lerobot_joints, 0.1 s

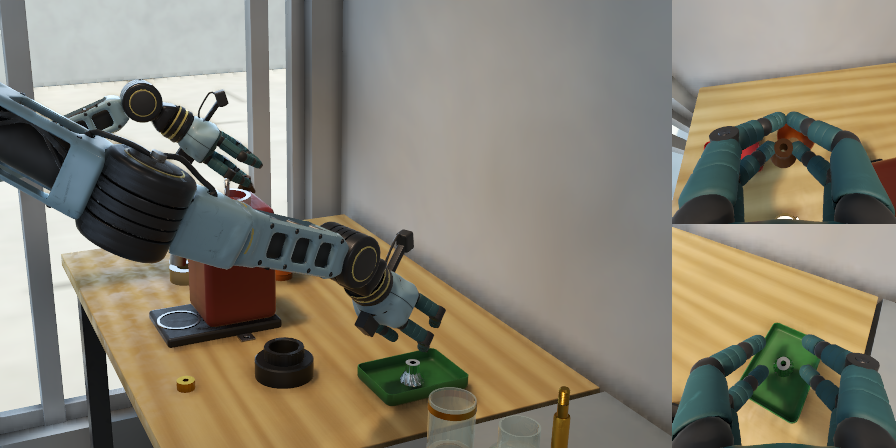R joints 53 53 -77 69 -100 21 -97, 651 -338 89, 68 23 -70, 32 -95 0, 35, tips 19 -26 131, 19 26 131, -19 25 131, -19 -25 131. L joints 25 10 -14 89 22 -57 84, 666 147 195, 76 -28 -59, -35 -94 0, 0, tips 19 9 128, 19 -5 127, -19 -16 131, -19 15 131. Torso joints 706. Base. Camera -90 -1253 642, 53 78 -33, 83 -56 1
{"right_j1.pos": 53.5, "right_j2.pos": 52.9, "right_j3.pos": -76.6, "right_j4.pos": 68.6, "right_j5.pos": -99.6, "right_j6.pos": 21.4, "right_j7.pos": -96.5, "right_grip.pos": 31, "right_thumb_x.pos": 18.6, "right_thumb_y.pos": -25.7, "right_thumb_z.pos": 130.6, "right_index_x.pos": 18.6, "right_index_y.pos": 25.7, "right_index_z.pos": 130.7, "right_middle_x.pos": -18.6, "right_middle_y.pos": 25.0, "right_middle_z.pos": 131.1, "right_ring_x.pos": -18.6, "right_ring_y.pos": -25.0, "right_ring_z.pos": 131.2, "left_j1.pos": 25.4, "left_j2.pos": 10.3, "left_j3.pos": -14.4, "left_j4.pos": 89.0, "left_j5.pos": 21.6, "left_j6.pos": -57.3, "left_j7.pos": 84.1, "left_grip.pos": 0, "left_thumb_x.pos": 18.6, "left_thumb_y.pos": 9.3, "left_thumb_z.pos": 128.3, "left_index_x.pos": 18.6, "left_index_y.pos": -5.4, "left_index_z.pos": 127.1, "left_middle_x.pos": -18.6, "left_middle_y.pos": -15.7, "left_middle_z.pos": 130.7, "left_ring_x.pos": -18.6, "left_ring_y.pos": 15.0, "left_ring_z.pos": 130.7, "t1.pos": 706.5, "forward.pos": 0.0, "left.pos": 0.0, "turn_left.pos": 0.0}

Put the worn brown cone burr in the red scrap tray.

{"right_j1.pos": 53.5, "right_j2.pos": 53.0, "right_j3.pos": -76.7, "right_j4.pos": 68.8, "right_j5.pos": -100.0, "right_j6.pos": 21.4, "right_j7.pos": -96.2, "right_grip.pos": 31, "right_thumb_x.pos": 18.6, "right_thumb_y.pos": -26.6, "right_thumb_z.pos": 130.6, "right_index_x.pos": 18.6, "right_index_y.pos": 25.8, "right_index_z.pos": 130.6, "right_middle_x.pos": -18.6, "right_middle_y.pos": 24.8, "right_middle_z.pos": 130.7, "right_ring_x.pos": -18.6, "right_ring_y.pos": -25.3, "right_ring_z.pos": 131.3, "left_j1.pos": 26.2, "left_j2.pos": 9.2, "left_j3.pos": -11.4, "left_j4.pos": 76.9, "left_j5.pos": 16.7, "left_j6.pos": -47.1, "left_j7.pos": 86.2, "left_grip.pos": 0, "left_thumb_x.pos": 18.6, "left_thumb_y.pos": 8.6, "left_thumb_z.pos": 128.0, "left_index_x.pos": 18.6, "left_index_y.pos": -3.9, "left_index_z.pos": 126.1, "left_middle_x.pos": -18.6, "left_middle_y.pos": -3.5, "left_middle_z.pos": 125.8, "left_ring_x.pos": -18.6, "left_ring_y.pos": 3.1, "left_ring_z.pos": 125.9, "t1.pos": 706.5, "forward.pos": 0.0, "left.pos": 0.1, "turn_left.pos": 0.0}
